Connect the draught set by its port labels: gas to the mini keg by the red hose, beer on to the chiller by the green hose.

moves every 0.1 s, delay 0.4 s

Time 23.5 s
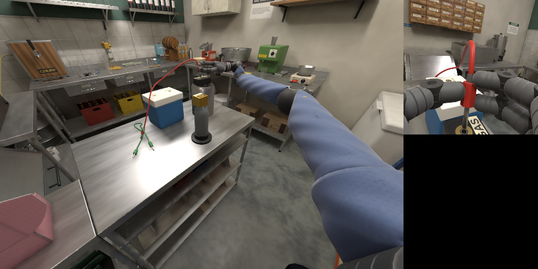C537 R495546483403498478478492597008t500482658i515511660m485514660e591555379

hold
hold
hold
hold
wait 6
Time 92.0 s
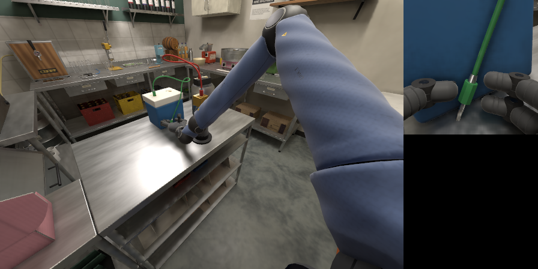C537 R451615441457519588588529537028t500473658i515524660m485524660e558499373

R498499501501496501500t500510495i500492497m500492497e530530509
R496499499502495501500t500507497e523527508
R494499496503494501500t500495503i500503502m500503502e515521507
R491498494503494501500t500492504e506516505
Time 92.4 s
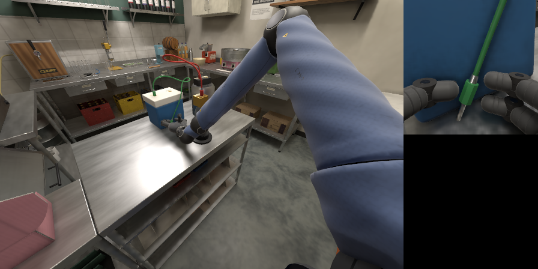C537 R451615441455518587587529539025t500476659i515524660m485523660e561501373

R488499493502493500500t500493503i500505503m500505503e501513503
R487499493502494500500i500503503m500503502e498511503
R487500494502495501500e497511504
R488501496501496501500i500502504m500499500e501514504
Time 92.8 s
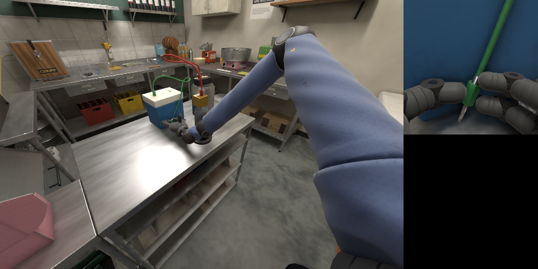C537 R450615440449516584584528546015t500481657i515519658m485519659e572512376

R489500498t500501500e506514504
R491500500500498500500m500496498e505511503
Ri500500504m500494497
R492500501500498500500i500500505m500493497
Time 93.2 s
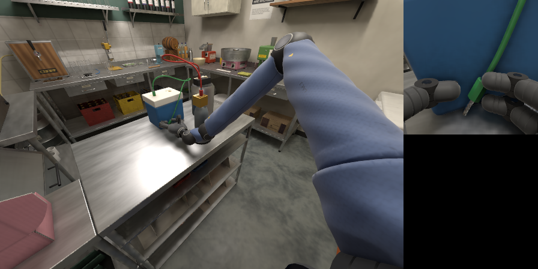C537 R447615438444514582581527551025t500476659i515522658m485525662e571514377

Ri500499505m500492497
Rm500491496
Ri500499506m500490496
Ri500499506m500489495
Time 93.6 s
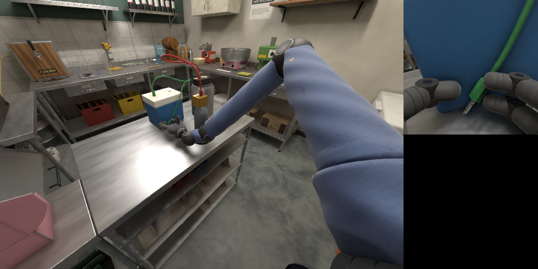C537 R445615437443513581581527553025t500477659i515524658m485527662e573517378

Ri500499506m500489495
Rm500488495
hold
Ri500503506
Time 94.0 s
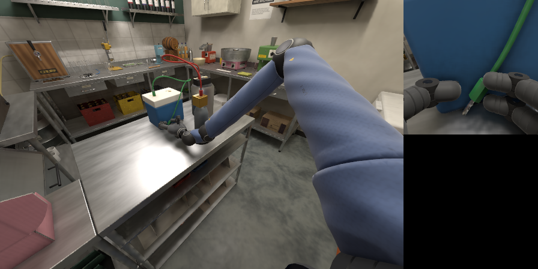C537 R446615437443513581581527553024t500477659i515522659m485526662e573517378

Ri500504506
R493500502t500494500i500511506m500499498
R497499500500499501500t500493500i500514506m500501499e506508501
R500499498500500501500i500516506m500502499e514513502
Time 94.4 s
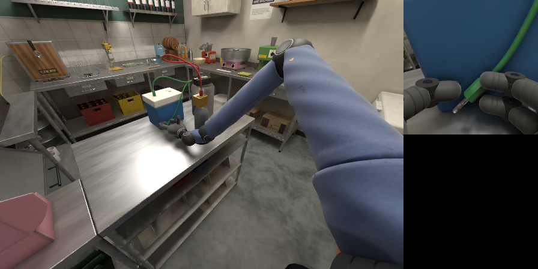C537 R446615437443513581580527553020t500477659i515519659m485521659e573517378

R503499500499501501500i500514505m500503500e516516501
R503499500499501501500i500510502m500504500e518515502
R502498501i500506500m500504501e516516501
R501498500i500499498e513513501
Ri500495496m500503501e507510500
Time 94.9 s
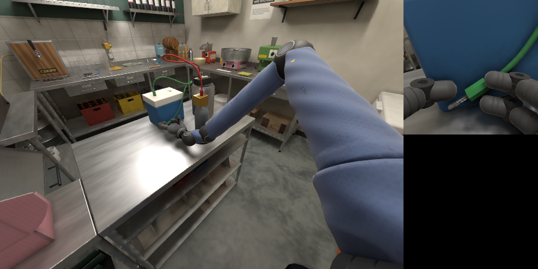C537 R447615436443513581581528552033t500471659i515529663m485523658e578520378

Ri500493496m500502501
Ri500494497m500501501
hold
R501499500500500499500t500498500i500500499m500502501
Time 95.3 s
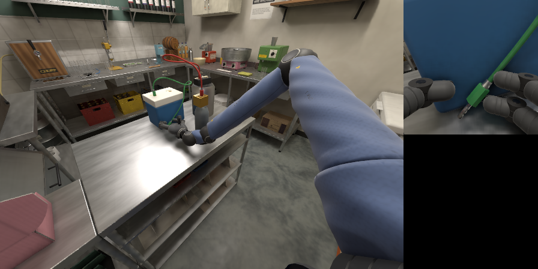C537 R448615437444513582581529551038t500470659i515535664m485527659e583525378

R504500504501500497500i500501500e513512499
R507501508501500495500m500501500e520516498
R510503510501500494500e519509498
R507501509501500495500e509501498
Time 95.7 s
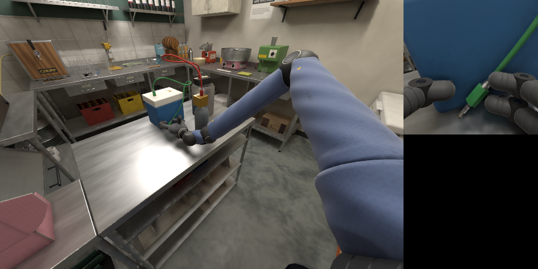C537 R448615437443513581581529551036t500470659i515529660m485528660e583525378

R503501506e503500499
R499500504500500499500
R498500503
R498499503
